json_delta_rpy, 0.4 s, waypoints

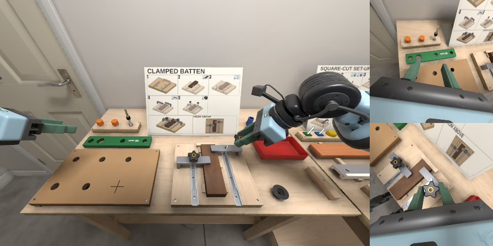R 485 -179 130, 26 43 -86, 87 -50 1, 37. L 477 346 188, 66 -26 -70, -37 -93 0, 52. Base. Head 0 40. Camera 215 0 421, 77 0 -64, 0 -100 0

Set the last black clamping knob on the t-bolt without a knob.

{"right": {"position": {"x": 5.0, "y": 7.7, "z": -5.9}, "rotation": {"roll": 0.1, "pitch": 0.0, "yaw": 0.0}, "grip": 0.25}, "left": {"position": {"x": 0.0, "y": 0.0, "z": -0.1}}, "base": {"forward": 0.0, "left": -0.1, "turn_left": 0.0}, "head": {"pan": 0.0, "tilt": -0.1}}
